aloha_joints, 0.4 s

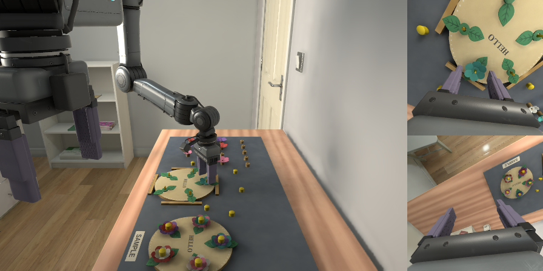R joints -24 102 9 126 -71 0 130, 326 -430 374, 0 0 -100, 0 100 0, 94. L joints -10 2 -20 90 6 -80 60, 340 133 52, 0 0 -100, -71 70 0, 58. Torso joints 748. Base. Camera 580 -662 530, -28 89 -37, 96 29 -1
[-0.175, 0.043, -0.354, 1.572, 0.102, -1.389, 1.044, 0.61, -0.418, 1.781, 0.161, 2.201, -1.245, 0.003, 2.263, 1.00, 0.748, 0.000, 0.000, 0.000]

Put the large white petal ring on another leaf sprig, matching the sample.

[-0.257, 0.054, -0.230, 1.687, 0.030, -1.423, 0.946, 0.61, -0.417, 1.781, 0.161, 2.202, -1.245, 0.002, 2.263, 1.00, 0.748, 0.000, 0.000, 0.000]
